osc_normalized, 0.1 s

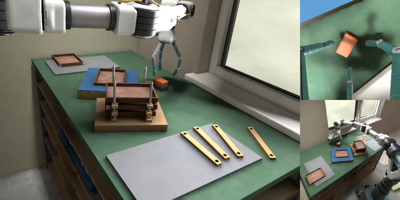R 540 -676 882, 0 0 -100, 67 -74 -1, 91, tips 0 -52 199, 45 26 200, -45 26 199. Base. Camera -606 -572 1290, 90 -4 -44, -1 -100 8

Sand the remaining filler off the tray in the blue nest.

[0.001, -0.001, -0.066, -0.006, -0.005, -0.008, -0.04, 0.000, 0.000, 0.000, 0.000, 0.000, 0.000, 0.000, 0.000, 0.000, 0.000, 0.000, 0.000]
